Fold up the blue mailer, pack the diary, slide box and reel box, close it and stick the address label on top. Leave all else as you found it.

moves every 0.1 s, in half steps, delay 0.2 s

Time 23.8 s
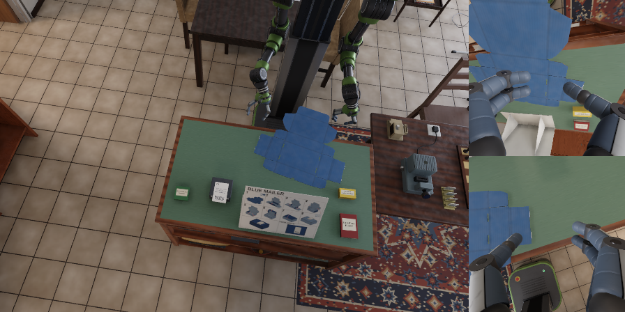C565 R552901506474582449407493536076t500453646i512546647m488546647e580847620 L674901498480597489591515462044t500531629i512470631m488470631e680850597

hold
hold
hold
hold
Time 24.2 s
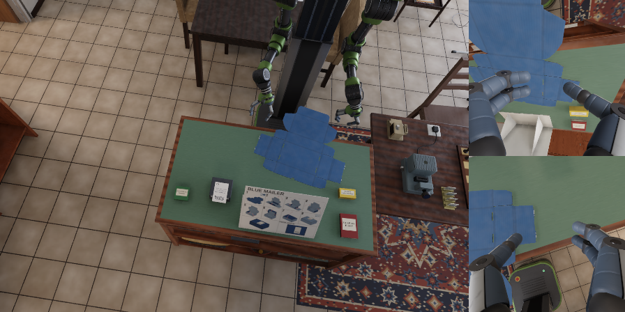C565 R555901505474582449407493536076t500453646i512546647m488546647e584847620 L677901498480597489591514462044t500531629i512470631m488470631e685850596

hold
hold
R519508487 L494512483506500500500
R534518471 L483526464515498499500
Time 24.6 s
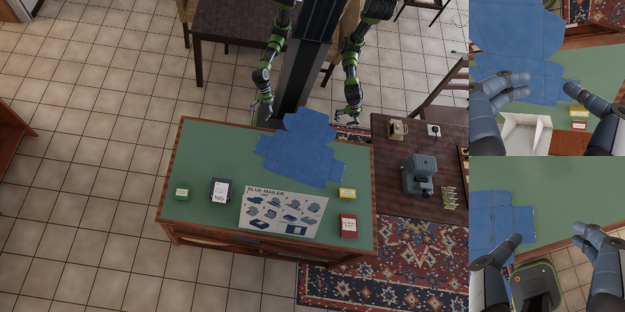C565 R554901505474582449407493536076t500453646i512546647m488546647e584847620 L677901498480597489591514462044t500531629i512470631m488470631e684850596

R556534448 L473546437525496499500
R571542432 L472562421535496498500
R585550423500498500500 L478576408542496498500
R593550420 L485582404544498497500
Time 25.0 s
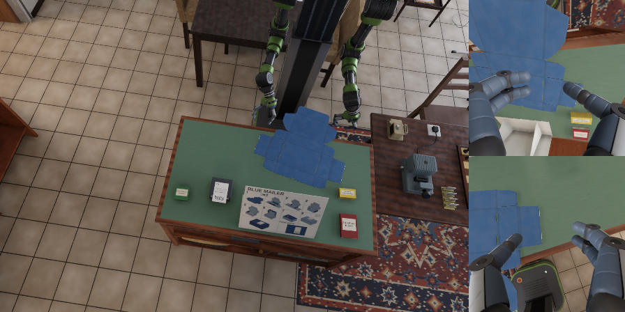C565 R562906498474582449407493536076t500453646i512546647m488546647e577849616 L674908490480598501592519465044t500531629i512470631m488470631e682853580

R594552420 L494584413540498494500
R594550420 L502580427535500490500
R595550421499498498500 L505568456526502489500
R593550422 L509554478516504490500
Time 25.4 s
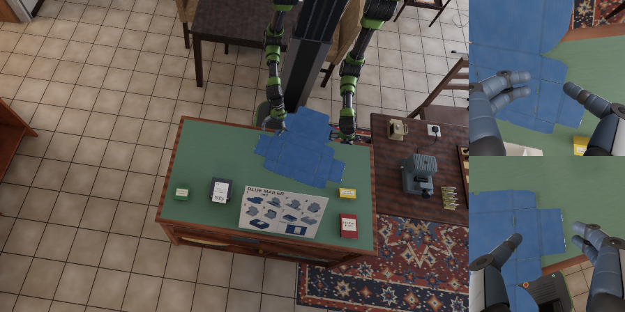C565 R578915483474582449407492536076t500453646i512546647m488546647e571852603 L672922475483595525593524472044t500531629i512470631m488470631e678851550

R593550422 L507532495
R591548423499498498500
R586544427
R576540435 L501500502
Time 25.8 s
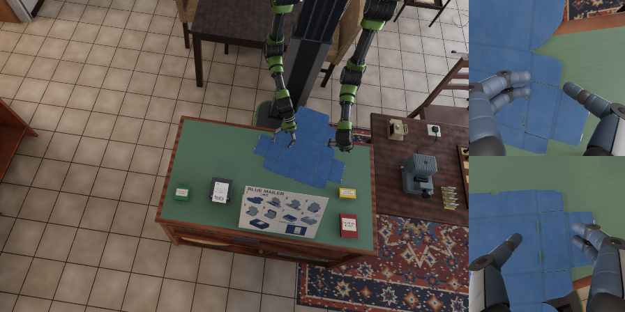C565 R594924469474582449407493535076t500453646i512546647m488546647e573853585 L673929472488594532593522472044t500531629i512470631m488470631e676848541

R562532448
R546524462
R527512480
hold
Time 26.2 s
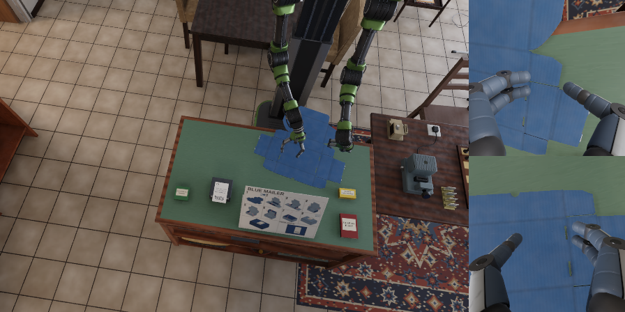C565 R605930459475582449407493535076t500453646i512546647m488546647e578851571 L673930472488594532593522472044t500531629i512470631m488470631e676848541

R503500501
hold
hold
hold
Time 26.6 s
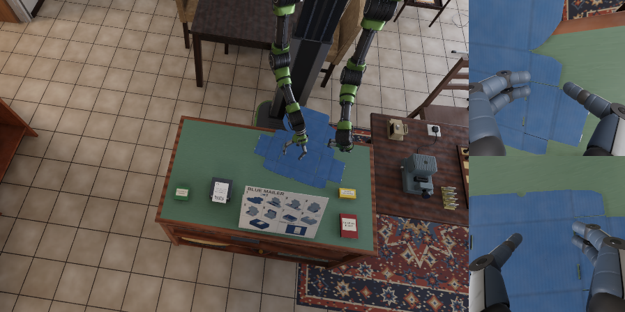C565 R607931458475582449406493535076t500453646i512546647m488546647e579851569 L673930472488594532593522472044t500531629i512470631m488470631e676848541

hold
hold
R499498503 L499498503
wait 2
R499518503 L499498503
R499538503
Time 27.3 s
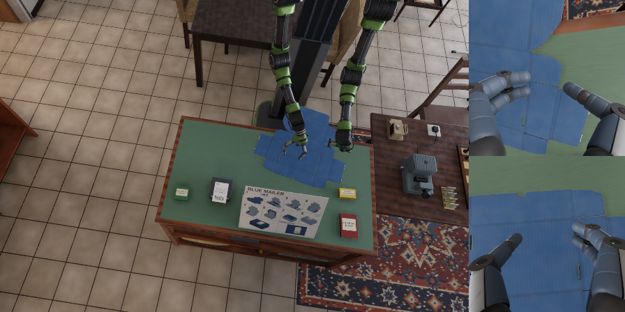C565 R607931458475582449406493535076t500453646i512546647m488546647e579851569 L673930472488594532593522472044t500531629i512470631m488470631e676848541

R501554502
R500554500
R501550502
R499542503
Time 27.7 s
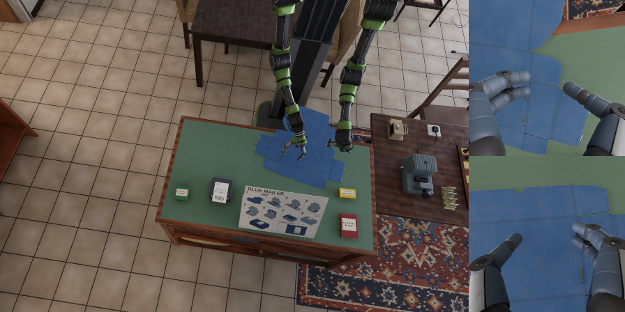C565 R607938458475582449406493535076t500453646i512546647m488546647e580850564 L673930472488594532593522472044t500531629i512470631m488470631e676848541

R499536504
R499530503
Rt500499500
R494530508m500497501
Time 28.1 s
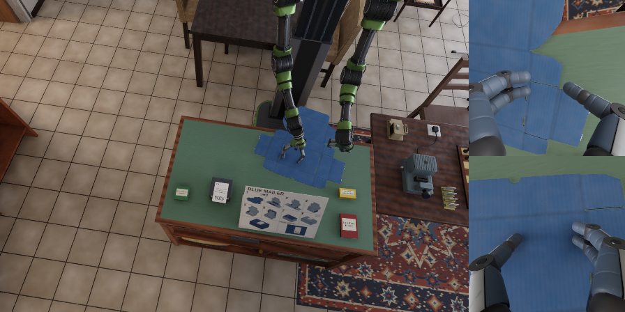C565 R607943457475582448406494535075t500454646i512546647m488548646e582848560 L673929472488594532593522472044t500531629i512470631m488470631e676848541

R494530508t500497500m500496501
Rt500496501m500495502
Rt500495501m500494502
Rm500493502
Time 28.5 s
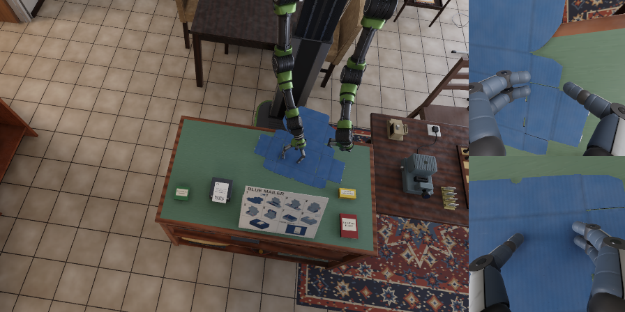C565 R608943457475581447406494535075t500456645i512546647m488550645e582848559 L673929473488594531593522472044t500531629i512470631m488470631e676848541

Rt500494501m500492503 L499510496
Rt500493501m500492503 L499528496498500501500
Rm500491503 L498548494494498502500
Rt500493501m500491503 L498564494492498503500
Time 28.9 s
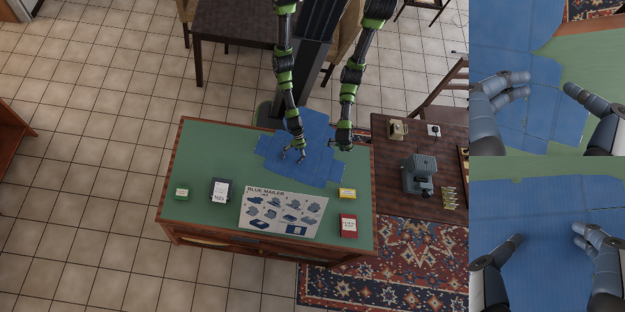C565 R608943457475581447406494535075t500455645i512546647m488549646e582848559 L673931472488594531593522471044t500531629i512470631m488470631e676848540

Rt500492501m500490502 L497568492491500503500
L500562494
Rt500492501m500490502 L500552494496500501500
Rt500492501m500489502 L500540494
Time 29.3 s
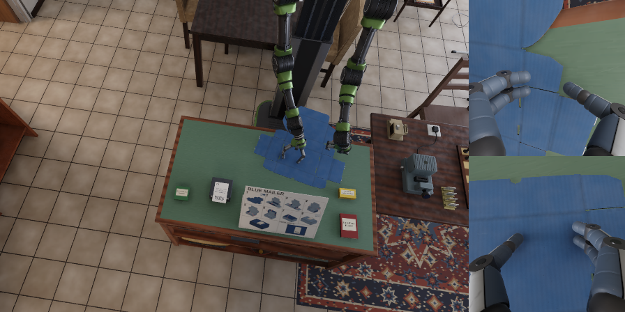C565 R608943457475581447407494535075t500455645i512546647m488548646e582848559 L673941472486595527593522471044t500531629i512470631m488470631e676847538

Rt500492501 L498528494
Rt500491501
Rm500489503 L492508496
Rm500488503 L485504501
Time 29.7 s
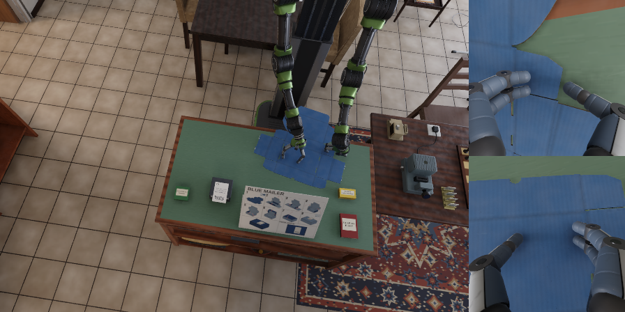C565 R607943457475581447406494535075t500454645i512546647m488548646e582848559 L673947472486595526593522471044t500531629i512470631m488470631e675846535

L476504504
Rt500491500m500488502 L472504506
L475504502t500500501
R496532506504498499500t500490500
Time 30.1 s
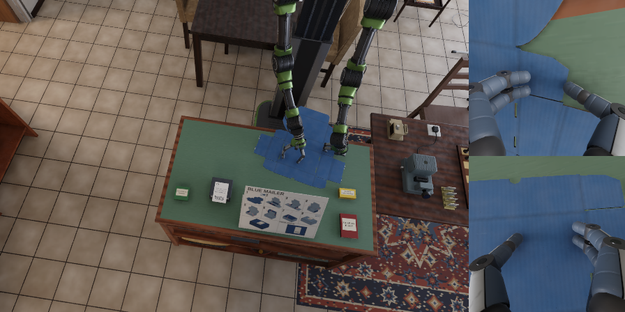C565 R607943457475581447407493535076t500454646i512546647m488547647e582848559 L670947473486596526593522471044t500531629i512470631m488470631e675846536

Lt500496500
Rm500487501 Lt500494499
Lt500493499
Lt500492499
Rt500489500m500487501 L493508498t500491499
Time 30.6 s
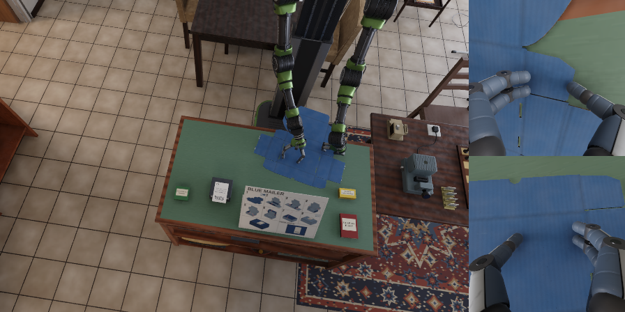C565 R607943457475581447407493535076t500454646i512546647m488547647e582848559 L669946473487596525593521471049t500536630i512470631m488470631e674846537

L493502498t500490498
L491496499t500489498
Rm500486502 L491490499t500488497
L491486499t500486497
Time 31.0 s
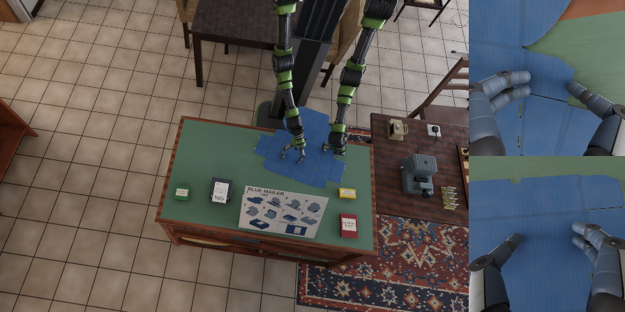C565 R607943457475581447406494535076t500454646i512546647m488547646e582848559 L669946473487596525593521471049t500536631i512470631m488470631e674846537

L489484498t500485496
L487484498501500504500t500485496
Rm500485501 L485482499502500506500t500485495
Rt500488500 L485480499503500508500t500484495
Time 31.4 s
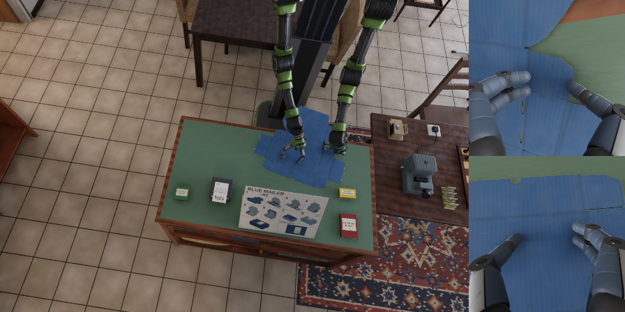C565 R607943457475581447406493535076t500454646i512546647m488547647e582848559 L669943474486596525593521471048t500535631i512470631m488470631e674847539

L483480500506498511500t500483495
L481480500507498513500t500484495
Rt500488499m500485501 L481482500507498514500t500484495
L481486500508498516500
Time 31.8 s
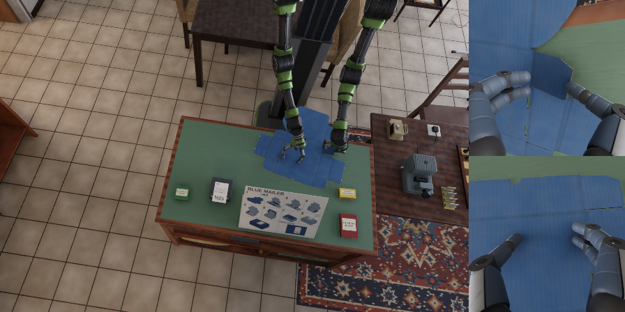C565 R607943457475581447406494535076t500453646i512546647m488547647e582848559 L668939474484595526593524472046t500533630i512470631m488470631e675848541

L480488499509498518500
Rm500485501 L478490499507498521500
Rm500485501 L478490499508498523500t500494500
L481490500510498522500t500499502
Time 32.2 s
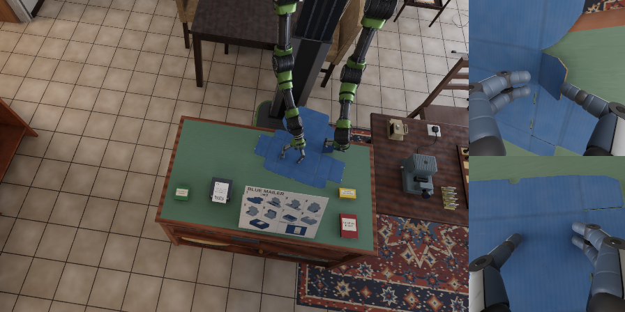C565 R607943457474581447407493535076t500453645i512546647m488546646e582848559 L667934474476593528592531475037t500525626i512470631m488470631e676849542

L489494498509498518500t500503504
Rt500490500 L498498494507498513500t500506505
L517508490t500508505
L534520483502502499500t500509504
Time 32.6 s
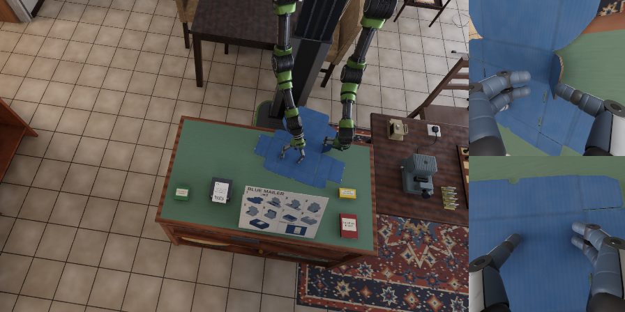C565 R607943457475581447407493535077t500452645i512546647m488545646e582848559 L664931475465589531588542477032t500519625i512470631m488470631e677849542

Rt500491501 L545544482499504492500t500508503
L542560481497504486500t500506501
Rm500487502 L525568487497504484500t500503500
Rt500491500 L506564494497502486500t500501499
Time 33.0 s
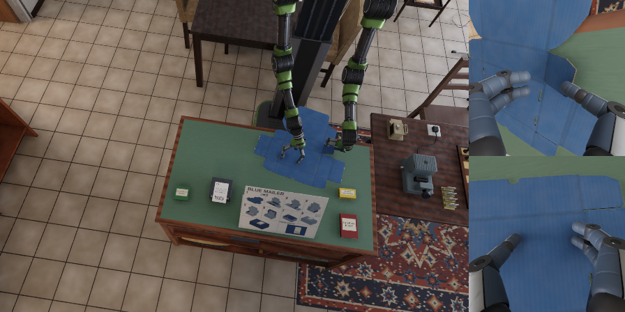C565 R607943457475581447406493535077t500452645i512546647m488545646e582848559 L668933474465588532587543477042t500529630i512470631m488470631e678848540

Rt500491500 L487544500497504484500
L474520505495506480500
Rt500491500 L467500508494508477500
L461488510495508474500
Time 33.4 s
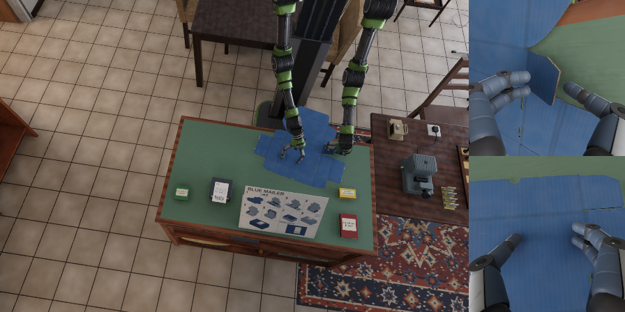C565 R607943457475581447406494535076t500452646i512546647m488546646e582848559 L671943473473591531590535475044t500531630i512470631m488470631e677846535

L454476514498506475500
L446466515499506475500
L446468515501504478500
L450476514502504482500t500499500
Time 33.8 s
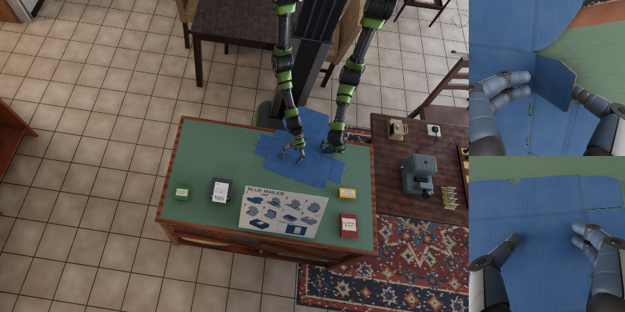C565 R607943457475581447406494535076t500453646i512546647m488546646e582848559 L665941476488595528593521470044t500532630i512470631m488470631e673847539

L465488508502502489500
hold
hold
hold
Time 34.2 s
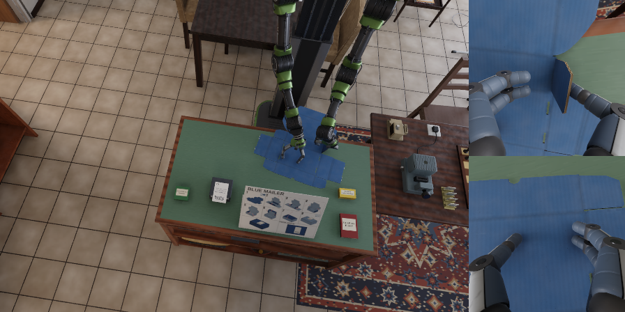C565 R607943457475581447406494535076t500453646i512546647m488546646e582848559 L657936479500596528594510468045t500532630i512470631m488470631e669848542

Rt500492500
Lt500498499
hold
L499504492
L499506490
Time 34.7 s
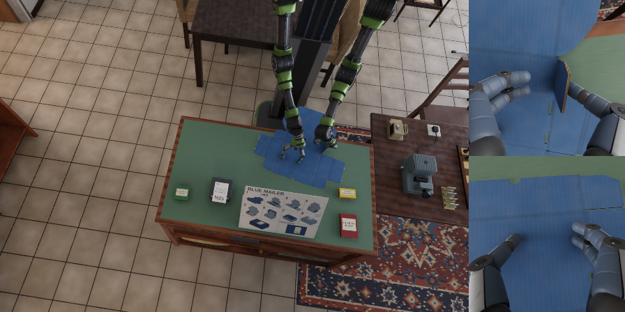C565 R607943457475581447406493535076t500453646i512546647m488546646e582848559 L656936479500596529594509468044t500531629i512470631m488470631e669848542

L500508487
L500508487
hold
hold
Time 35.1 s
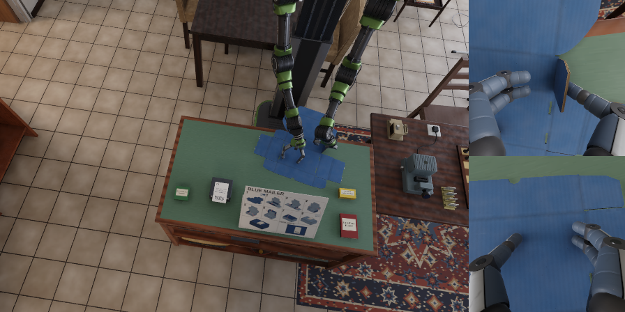C565 R607943457475581447406493535076t500453646i512546647m488546646e582848559 L656936479500596529594509468043t500530629i512470631m488470631e669847541

hold
L502506493t500500501i500503500m500503500
L504506492i500505500m500505500
L506506494501502497500i500505500m500505500
L506504494i500505500m500505500
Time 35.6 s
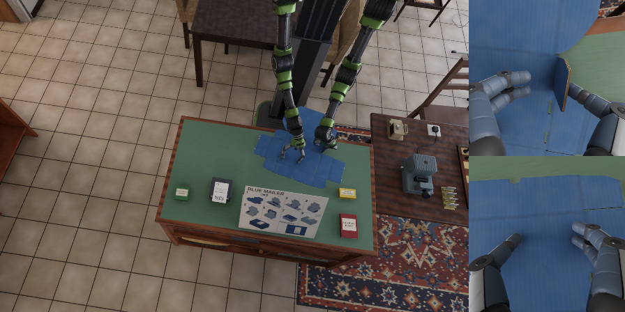C565 R607943457475581447406493535076t500453646i512546647m488546646e582848559 L657937478500596529594509468041t500531630i512472631m488472631e668847540

L508504493501502496500i500505500m500505500
L508504493i500505500m500505500
Rm500485502 L508506493t500500499i500505500m500505500
L506506492499500498500i500505500m500505500
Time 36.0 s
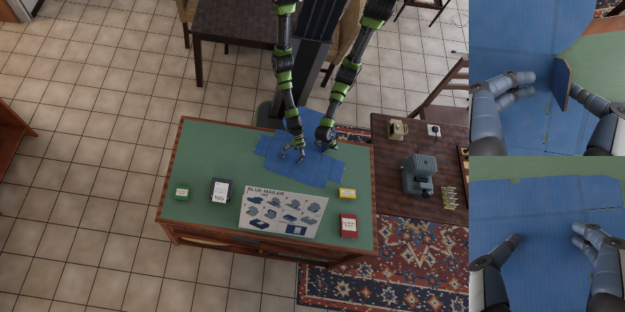C565 R607943457475581447406493535076t500453646i512546647m488546646e582848559 L658937478502596529594508467036t500531630i512478631m488478631e668847540

L506504492i500505500m500505500
L507504491499502496500i500505500m500505500
L508504493i500505500m500505500
Rt500492499 L508506493i500505500m500505500
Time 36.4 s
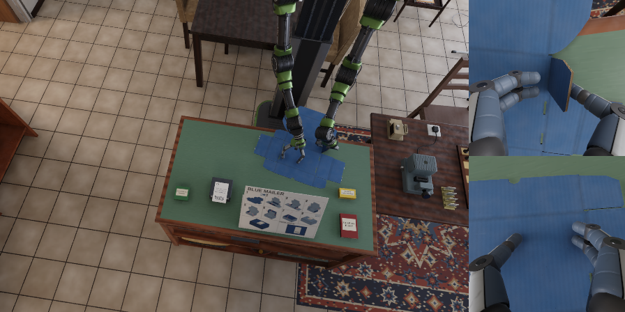C565 R607943457475581447407493535076t500453646i512546647m488546647e582848559 L659937478503596528594506466030t500531629i512484631m488484631e669847540

L507506491501500497500i500505500m500505500
L507506491501500497500i500505500m500505500
Rt500493500m500486501 L506504492i500505500m500505500
Rt500493501 L504504492499502498500i500505500m500505500
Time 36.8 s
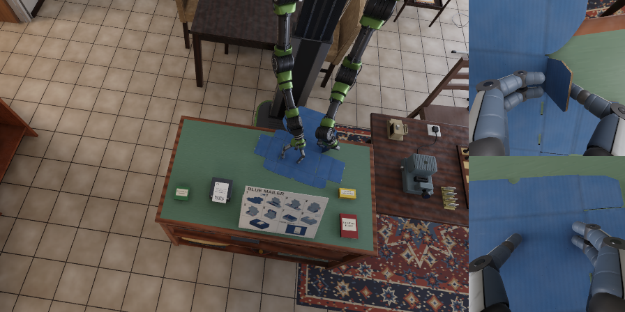C565 R607943457474581448407493535076t500452645i512546647m488546647e582848559 L661937478505596528594505466025t500531629i512489631m488489631e669847540

Lt500498499i500501499m500501499
Lt500491497i500504497m500504497
Lt500484493i500508494m500508494
Lt500481490i500511492m500511492
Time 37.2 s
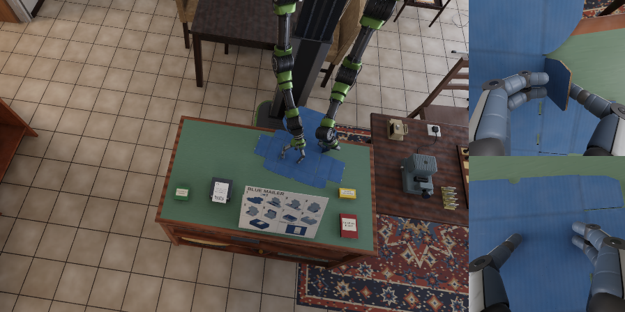C565 R607943457474581448407493535076t500453645i512546647m488546646e582848559 L661937477506596527594504465019t500530629i512494630m488494630e669847540

Rt500493501 Lt500488493i500508495m500508495
Lt500489496i500509497m500511496
Rm500485501 Lt500490496
Rt500493501 L500504494t500489495i500510496m500511495
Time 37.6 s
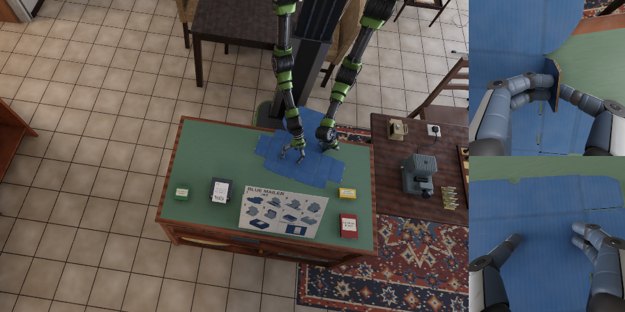C565 R607943457475581447406493535076t500453645i512546647m488546646e582848559 L661937477506596527594504465001t500518624i512500626m488499626e669847541

R498526507504496501500m500485502 Lt500487493i500510495m500512493
R497518510506488504500
R490508514508478510500 Li500510494
R481496524510468516500m500488501
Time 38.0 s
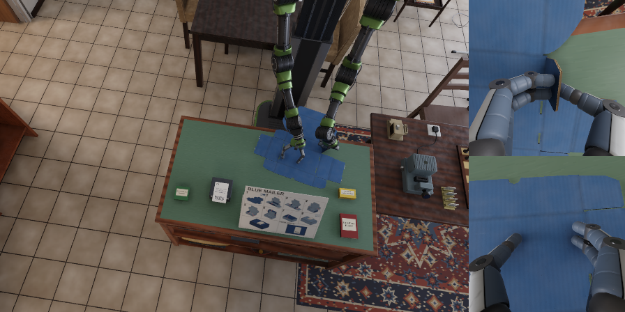C565 R607943457475581447406493533076t500451646i512546647m488543647e582848560 L661937477506596527594504465000t500518626i512502627m488500628e669848541

R472484533511460519500t500501500i500498500m500501499 L499506503500496500500
R462474541512456523500t500511499i500493499m500504498 L493506515501488504500
R455468541511454524500t500522498i500486499m500498498 L487506536503480508500
R452464543511456524500t500526496i500483498m500490497 L485508552505470513500
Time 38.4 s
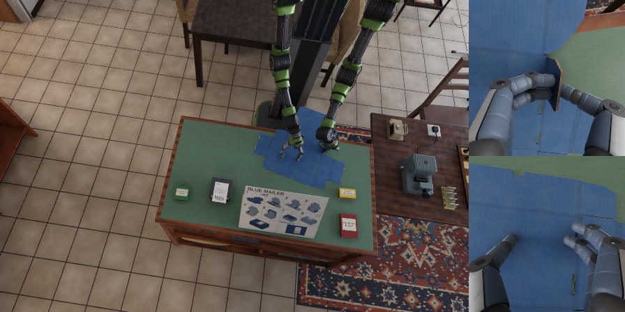C565 R603941461479582447402483513071t500451646i512544647m488536647e578851567 L660937476504596527594505467000t500518626i512502627m488500628e669848542

R450466543510456522500t500495500i500507500m500510500 L480510564506466517500
R448466544510458522500 L479510567505462520500
R444466545510458522500i500513501 L475508568505462520500t500490496i500511494m500511493
R443468548510458522500t500494500 L471508568503460520500
